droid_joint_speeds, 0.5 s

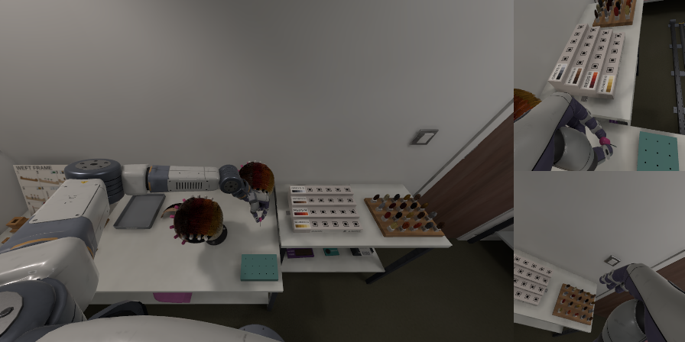R joints 150 71 -104 93 98 -98 22, 456 -427 774, 0 0 -100, 100 0 0, 96, tips 15 -12 123, 21 106 124, 4 106 125, -13 107 122, -28 104 102. L joints 70 45 -96 104 77 -44 24, 473 88 265, -33 -11 -94, -73 66 18, 1, tips 16 -36 125, 16 -58 125, 7 -44 65, -10 -42 58, -21 -41 53. Torso joints 890. Base. Head 13 44. Camera 130 19 856, 70 17 -70, 23 -97 0

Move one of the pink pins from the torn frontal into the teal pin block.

[0.00, 0.00, 0.00, 0.00, 0.00, 0.00, 0.00, 0.00, 0.000, 0.000, 0.000, 0.000, 0.000, 0.000, 0.000, 0.000, 0.000, 0.000, 0.000, 0.000, 0.000, 0.000, 0.000, -0.49, -0.22, -0.08, 0.13, -1.23, 0.16, 0.37, 1.00, -0.002, -0.003, 0.000, 0.000, 0.003, 0.000, 0.000, 0.000, -0.002, 0.000, 0.000, -0.002, -0.001, 0.000, -0.002, 0.000, 0.000, 0.000, 0.000, 0.00, 0.00]
